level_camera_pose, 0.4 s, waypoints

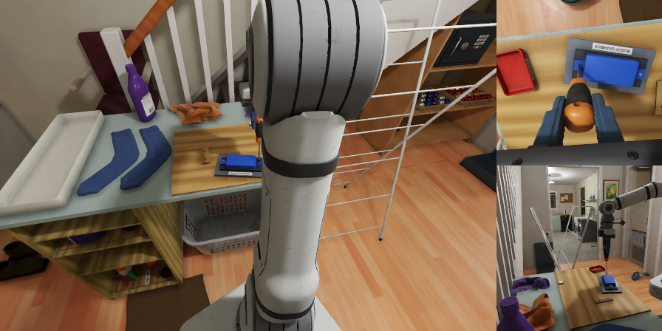R 35 376 558, 0 100 -1, -98 0 -18, 27. Camera 568, 0 70 71, 100 0 0
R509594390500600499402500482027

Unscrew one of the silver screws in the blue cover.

R508595389501600499451500413017
